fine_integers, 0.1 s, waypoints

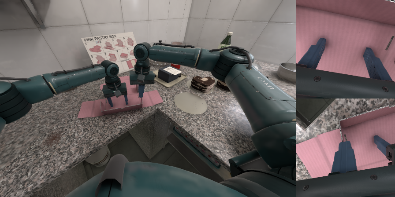R 501 -89 80, -6 10 -99, 5 99 10, 0. L 537 33 14, 0 0 -100, 4 100 0, 72. Base. Head -15 42. Camera 109 -22 410, 72 -19 -67, -26 -97 0
50125,-8934,8006,-711,-30750,-1549,0,53692,3294,1388,620,31372,-22,7195,0,0,0,-2638,7336

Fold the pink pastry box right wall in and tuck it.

55357,-9165,9534,-655,-31613,-1476,0,53615,3303,893,655,31401,-28,7197,6,-42,-2,-2658,7334
